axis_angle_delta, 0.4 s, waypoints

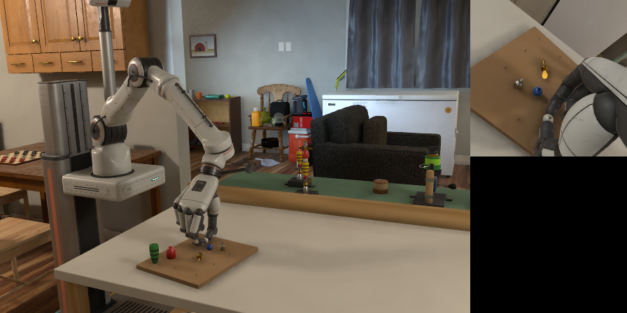R 681 -315 11, -1 0 -100, -1 -100 0, 2, tips 24 49 154, 26 82 157, 9 62 97, -14 57 87, -31 57 78. Base. Camera 1377 -1389 535, -47 86 -21, 88 47 -3

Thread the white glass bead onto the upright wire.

position: 0.0 0.0 0.2; gripper: 0.0; thumb: 0.0 0.3 -0.1; index: 0.0 -0.2 -0.2; middle: 0.0 0.1 -0.2; ring: 0.0 0.3 -0.3; little: 0.0 0.1 -0.2
base: 0.0 0.0 0.0
